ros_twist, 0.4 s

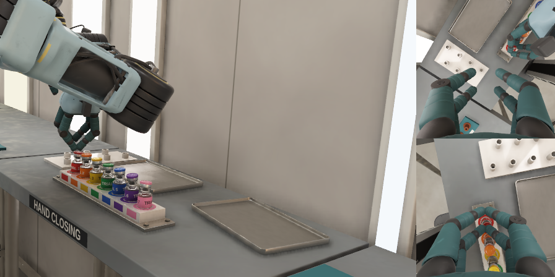R 436 148 97, 9 35 -93, 97 -26 0, 0, tips 19 -7 130, 19 6 131, -19 6 130, -19 -7 131. L 478 264 204, 12 -23 -97, -87 -50 1, 31, tips 19 24 131, 19 -24 131, -19 -24 131, -19 24 131. Base. Camera -165 -859 332, 70 69 -18, 71 -70 7

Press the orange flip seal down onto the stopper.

right_twist: {linear: {x: -0.005, y: -0.079, z: -0.004}, angular: {x: -0.23, y: 0.06, z: 0.00}}
right_gripper: {position: 0.000}
right_thumb: {thumb_x: 0.000, thumb_y: 0.000, thumb_z: 0.000}
right_index: {index_x: 0.000, index_y: 0.000, index_z: 0.000}
right_middle: {middle_x: 0.000, middle_y: 0.000, middle_z: 0.000}
right_ring: {ring_x: 0.000, ring_y: 0.000, ring_z: 0.000}
left_twist: {linear: {x: 0.000, y: 0.000, z: 0.000}, angular: {x: 0.00, y: 0.00, z: 0.00}}
left_gripper: {position: 0.031}
left_thumb: {thumb_x: 0.000, thumb_y: 0.000, thumb_z: 0.000}
left_index: {index_x: 0.000, index_y: 0.000, index_z: 0.000}
left_middle: {middle_x: 0.000, middle_y: 0.000, middle_z: 0.000}
left_ring: {ring_x: 0.000, ring_y: 0.000, ring_z: 0.000}
cmd_vel: {linear: {x: 0.000, y: 0.000}, angular: {z: 0.000}}
